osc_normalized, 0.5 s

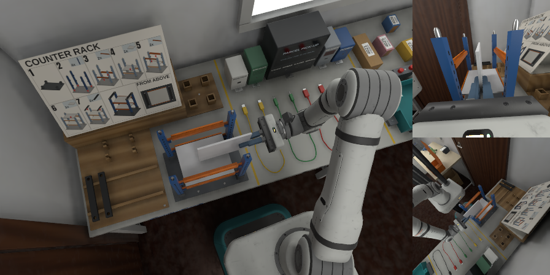R 439 38 983, 6 99 -10, 100 -6 0, 6. Camera 206 235 1894, 30 -10 -95, -35 -94 -1

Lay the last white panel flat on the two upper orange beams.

[0.000, 0.007, 0.042, 0.008, 0.014, 0.001, 0.99]
